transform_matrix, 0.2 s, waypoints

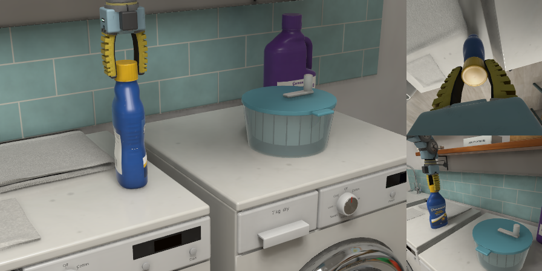R 419 302 245, 0 0 -100, -8 -100 0, 44. Base. Camera -712 782 537, 81 -48 -34, -51 -86 -1
matrix: 0.996 -0.084 -0.002 0.419 -0.084 -0.996 -0.003 0.302 -0.002 0.003 -1.000 0.245; gripper: 0.044
base: 0.000 0.000 0.000

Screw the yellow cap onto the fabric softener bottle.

matrix: 0.962 0.272 -0.001 0.420 0.272 -0.962 -0.003 0.302 -0.002 0.003 -1.000 0.246; gripper: 0.034
